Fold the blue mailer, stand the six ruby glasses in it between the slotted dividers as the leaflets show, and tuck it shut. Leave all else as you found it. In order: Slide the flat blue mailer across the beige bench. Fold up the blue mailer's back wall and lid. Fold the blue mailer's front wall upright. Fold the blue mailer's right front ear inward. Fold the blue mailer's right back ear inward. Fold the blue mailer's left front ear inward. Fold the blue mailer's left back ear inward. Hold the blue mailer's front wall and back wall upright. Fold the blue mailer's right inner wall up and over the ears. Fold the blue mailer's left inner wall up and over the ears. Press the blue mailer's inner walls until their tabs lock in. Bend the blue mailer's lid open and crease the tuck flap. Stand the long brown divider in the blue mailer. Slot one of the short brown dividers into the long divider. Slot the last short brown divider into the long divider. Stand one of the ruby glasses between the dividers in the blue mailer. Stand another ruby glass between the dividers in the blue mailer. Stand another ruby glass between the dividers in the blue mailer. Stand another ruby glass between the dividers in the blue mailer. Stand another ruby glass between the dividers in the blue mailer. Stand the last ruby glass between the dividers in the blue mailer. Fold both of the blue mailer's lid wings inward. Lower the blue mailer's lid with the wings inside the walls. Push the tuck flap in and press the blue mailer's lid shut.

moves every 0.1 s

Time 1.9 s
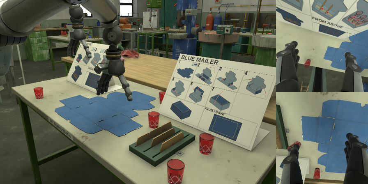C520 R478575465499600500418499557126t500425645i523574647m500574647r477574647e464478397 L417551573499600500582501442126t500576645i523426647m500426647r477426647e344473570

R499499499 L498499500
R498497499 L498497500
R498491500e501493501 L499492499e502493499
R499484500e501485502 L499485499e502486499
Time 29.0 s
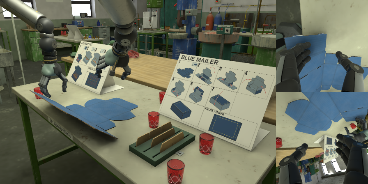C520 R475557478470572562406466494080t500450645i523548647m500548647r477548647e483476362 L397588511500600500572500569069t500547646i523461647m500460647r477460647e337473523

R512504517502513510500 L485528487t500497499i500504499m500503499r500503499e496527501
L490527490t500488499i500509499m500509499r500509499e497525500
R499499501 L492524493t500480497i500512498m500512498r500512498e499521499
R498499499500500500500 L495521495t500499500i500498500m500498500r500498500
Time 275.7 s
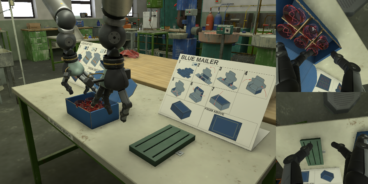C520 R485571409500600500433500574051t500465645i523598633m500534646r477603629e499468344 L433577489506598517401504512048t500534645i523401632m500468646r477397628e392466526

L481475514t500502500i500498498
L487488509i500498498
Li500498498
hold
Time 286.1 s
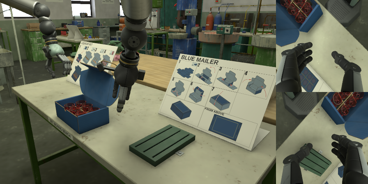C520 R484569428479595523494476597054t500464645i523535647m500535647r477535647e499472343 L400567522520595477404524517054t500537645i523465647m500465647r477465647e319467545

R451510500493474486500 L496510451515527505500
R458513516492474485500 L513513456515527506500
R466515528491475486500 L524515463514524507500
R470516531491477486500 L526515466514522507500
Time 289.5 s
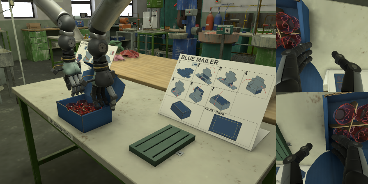C520 R469585459509600498431507572054t500463645i523535647m500535647r477535646e499474409 L422584509499600509430493571055t500537645i523464647m500464647r477465647e374469538

R499500499502500498500 L498494495507499493500
R498499499505500495500 L497489490513499487500
R496498499507500493500 L504490483511500489500
R495498499508499492500 L513496480505500494500
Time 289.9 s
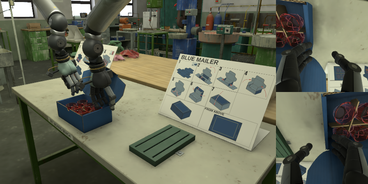C520 R469585460515599505431507572054t500463645i523535647m500535647r477535646e499474409 L422581505511597521429493570055t500537645i523464647m500464647r477465647e377468537

R496499499507499493500 L514502485502500498500
R498499500506500494500 L512506492
R501499503 L509504500
R505499506 L508501506e503498498
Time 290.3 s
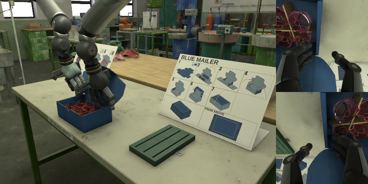C520 R469585461523596513431507572054t500463645i523535647m500535647r477535646e498475410 L428583502513596523429493570055t500537645i523464647m500464647r477465647e383470533

R509499510 L509499510
R513499513 L512499513
R514499514 L514500515
R514499514e499497504 L514500515
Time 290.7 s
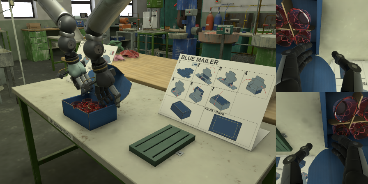C520 R475585466523597513431507572054t500463645i523535647m500535647r477535646e498475410 L434583508513597523429493570055t500537645i523464647m500464647r477465647e383469534

R514499514 L513499514
R514499513 L513499514
R510499510 L511499511
R507499508 L508499508
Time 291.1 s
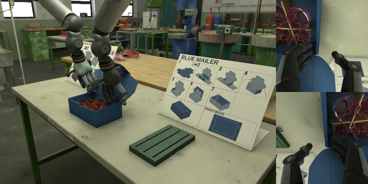C520 R480585472523597513431507572054t500463645i523535647m500535647r477535646e498474411 L439582513513597523429493570055t500537645i523464647m500464647r477465647e383470534

R504499505 L504500504
hold
hold
hold
R498495493t500503500i500496500m500497500r500497500 L493495498t500497500i500504500m500504500r500503500
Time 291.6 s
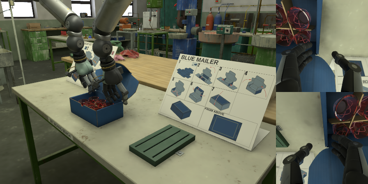C520 R481585473523596513431507572054t500463645i523535647m500535647r477535646e498474411 L440583514513597523428493570055t500537645i523464647m500464647r477465647e383470534

R497489487501499499500t500505500i500495500m500495500r500495500 L486489498501500499500t500495500i500506500m500505500r500505500
R498484484505497498500i500495500 L481484499501501495500m500505500
R502482484510495498500t500501500i500499500m500499500r500499500 L480482501502503492500t500495500i500504500m500504500r500504500
R506485488515492497500t500506499i500497499m500497500r500497500 L486484506503506487500t500495499i500503499m500503499e465493516
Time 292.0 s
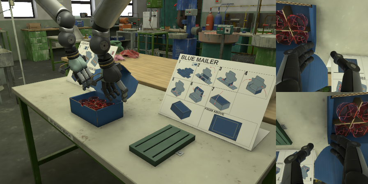C520 R481579467524595521428503569046t500467645i523531647m500531647r477531646e502471400 L433577514520595524430497571046t500533645i523470647m500469647r477469647e374466538

R510489494518490496500t500501500i500498500m500499500r500499500 L494489510504509482500t500499500m500502500r500501500
R513490497520490496500t500503500i500498500m500498500e508509435 L496490513504510480500t500498500i500502500m500502500r500501500e436516523
R512490498520490496500t500507498i500495499m500496499r500496499e503514430 L496490514504510480500t500500501i500500501m500501500e422532521
R512490498521490496500t500501500i500499500m500499500r500499500e496525425 L495491515505510479500i500499500e414536512
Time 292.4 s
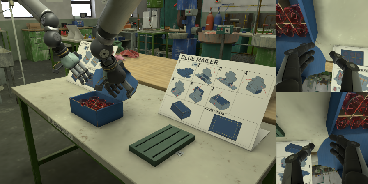C520 R486574466524583550419489557041t500470645i523528646m500529646r477530646e505474373 L433572519549584524442511581041t500530645i523472647m500472647r477471647e348472547

R513491498520489496500e490527431 L496491515505509479500e420532503
R516493500520488496500e487524445 L499493516504510480500e430531495
R518497504519488498500i500501500e488521463 L503496518503512481500m500499500e447527491
R518504512514488501500e494517487 L511504519500513485500
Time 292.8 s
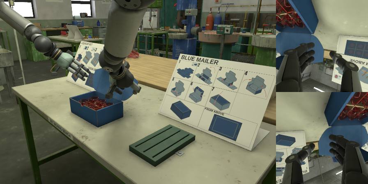C520 R492571467517565574410479539040t500471645i523528647m500529647r477529646e501484349 L433569525573565518459521589041t500531645i523471646m500472647r477471647e319484546

R515510519509488503500e501511508 L519510517497513490500
R509512521505491503500e505507519 L522512510497510495500
R503509519503495502500 L519509503498505497500
R495503514 L514504495499502499500
